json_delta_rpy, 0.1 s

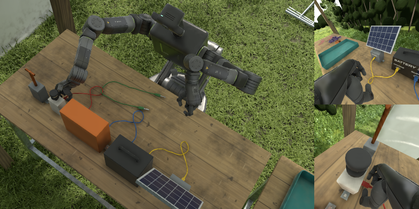R 713 -285 48, 28 17 -95, 1 -98 -18, 17, tips 17 25 107, 17 69 108, 7 44 72, -10 40 62, -22 40 57. L 518 279 248, 32 -19 -93, -50 -87 0, 15, tips 17 -26 106, 17 -68 108, 7 -43 74, -10 -40 66, -22 -39 60. Base. Camera 1232 537 1527, -45 -24 -86, -56 83 6

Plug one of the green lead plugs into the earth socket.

{"right": {"position": {"x": -7.6, "y": -1.4, "z": 11.8}, "rotation": {"roll": 0.0, "pitch": 0.1, "yaw": 0.5}, "grip": 0.16, "little": {"little_x": -0.5, "little_y": 0.2, "little_z": 1.1}}}
